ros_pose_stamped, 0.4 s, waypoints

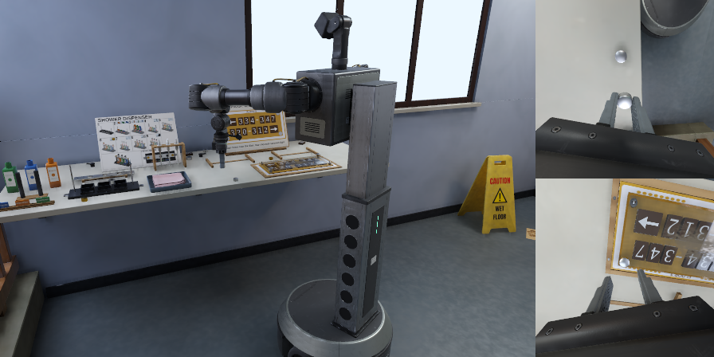R 405 -399 123, 0 1 -100, 7 100 1, 43. L 535 219 92, 1 0 -100, -71 70 0, 24. Base. Camera -792 1357 646, 63 -70 -34, -74 -67 -1
right_pose: {position: {x: 0.4051, y: -0.3989, z: 0.1228}, orientation: {x: -0.037, y: -0.999, z: -0.003, w: 0.001}}
right_gripper: {position: 0.0433}
left_pose: {position: {x: 0.5352, y: 0.2194, z: 0.0917}, orientation: {x: -0.385, y: 0.923, z: 0.000, w: 0.004}}
left_gripper: {position: 0.0236}
base: {forward: 0.0000, left: 0.0000, turn_left: 0.000}

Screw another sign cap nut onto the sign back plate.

right_pose: {position: {x: 0.4052, y: -0.3990, z: 0.1227}, orientation: {x: -0.037, y: -0.999, z: -0.003, w: 0.001}}
left_pose: {position: {x: 0.5350, y: 0.2199, z: 0.1222}, orientation: {x: -0.385, y: 0.923, z: 0.002, w: 0.002}}
left_gripper: {position: 0.0147}
